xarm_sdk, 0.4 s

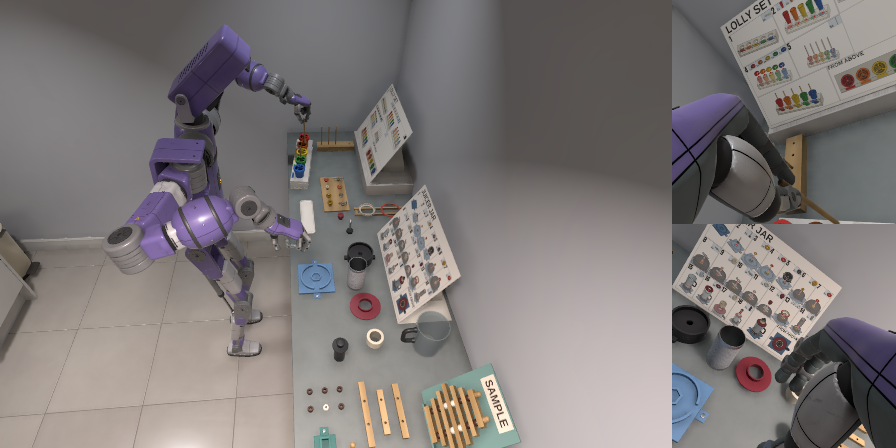R 292 -391 1192, 0 1 -100, 100 0 0, 56, tips 15 11 124, 24 82 125, 6 82 126, -10 40 66. L 368 409 1118, 9 3 -100, -93 -36 -9, 0, tips 15 -37 124, 16 -55 126, 6 -44 72, -10 -40 64. Base. Camera 310 -1147 2070, 10 69 -72, 99 -10 4
right.set_servo_cartesian([291.5, -390.7, 1192.1, 180.0, -0.3, 89.9])
right.set_gripper_position(494)
right.move_thumb(14.9, 11.0, 124.4)
right.move_index(24.1, 81.5, 125.4)
right.move_middle(5.9, 82.0, 125.8)
right.move_ring(-10.1, 40.1, 65.8)
left.set_servo_cartesian([367.7, 408.8, 1117.6, -174.9, -0.3, -68.9])
left.set_gripper_position(0)
left.move_thumb(15.2, -36.7, 124.3)
left.move_index(16.3, -55.1, 125.5)
left.move_middle(6.4, -43.6, 72.1)
left.move_ring(-10.1, -40.0, 64.1)
base.move(0.0, 0.0, 0.0)

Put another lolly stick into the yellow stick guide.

right.set_servo_cartesian([291.7, -390.5, 1192.4, 179.9, -0.3, 89.9])
right.set_gripper_position(495)
right.move_thumb(14.9, 10.6, 124.4)
right.move_index(24.1, 81.7, 125.4)
right.move_middle(5.9, 82.2, 125.9)
right.move_ring(-10.1, 40.4, 65.4)
left.set_servo_cartesian([355.2, 398.6, 1111.3, -175.1, -0.8, -70.4])
left.move_thumb(15.3, -38.3, 123.8)
left.move_index(16.3, -53.1, 125.6)
left.move_middle(6.4, -43.6, 72.0)
left.move_ring(-10.1, -40.1, 64.0)
base.move(0.0, -0.2, 0.0)
